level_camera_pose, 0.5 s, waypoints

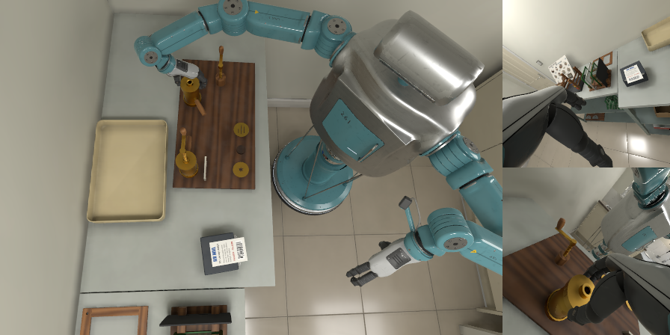R -133 1020 624, 0 100 0, 100 0 2, 61, tips 15 9 125, 22 85 125, 4 85 125. L 365 804 10, 0 100 0, 76 0 65, 96, tips 15 12 123, 21 -106 124, 4 -106 125. Base. Camera 1142, 8 95 29, 100 -9 0
R467755406500600500600500502061t500500500i500500500m500500500 L591701253500600500576500565096t500500500i500500500m500500500 B500500500

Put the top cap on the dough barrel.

R467756406501600500600499501047t503536493i498477496m500486497
